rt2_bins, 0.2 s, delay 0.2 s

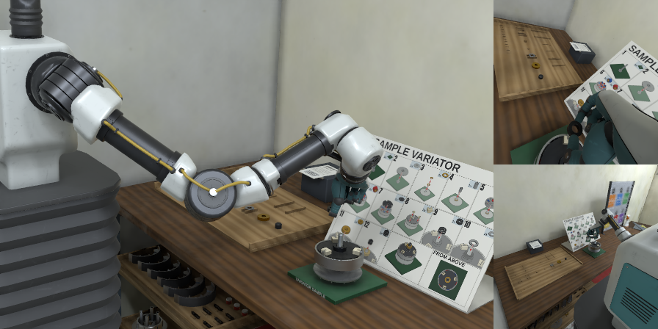R 532 -397 152, -11 17 -98, 76 64 3, 11, tips 17 28 106, 18 64 109, 6 44 66, -10 42 59, -22 40 53. Base. Camera -521 -1460 761, 57 76 -32, 81 -59 4

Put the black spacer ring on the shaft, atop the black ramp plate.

0 127 125 118 128 128 128 237 128 128 128 128 128 128 128 128 128 128 128 128 128 128 128 128 128 128
